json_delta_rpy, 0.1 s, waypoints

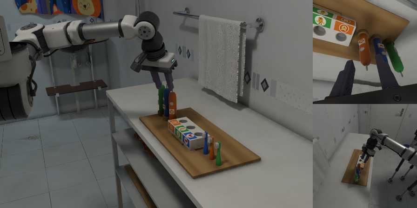R 750 16 171, 37 8 -93, -23 97 0, 36. Camera 16 -715 507, 64 68 -36, 71 -70 -4

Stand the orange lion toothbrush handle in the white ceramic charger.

{"arm": {"position": {"x": 1.4, "y": 0.6, "z": -1.9}, "rotation": {"roll": -0.2, "pitch": -0.3, "yaw": 0.4}}}
